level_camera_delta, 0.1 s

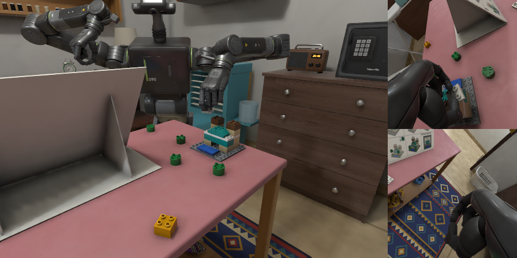R -409 83 880, 0 100 0, -53 0 -85, 0, tips 17 39 105, 20 54 107, 7 45 63, -10 43 56, -22 42 51. L 50 207 698, -1 100 1, 49 0 87, 8, tips 18 -31 106, 18 -62 108, 6 -45 63, -10 -43 56, -22 -42 51. Base. Camera 317, 0 36 93, 100 0 0

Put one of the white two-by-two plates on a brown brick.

R500501499t502511493i502490493m500499503r500499503l501499503 L548485464499520499492t500492496i502509495m500499499r500500500l500500500 B500500500
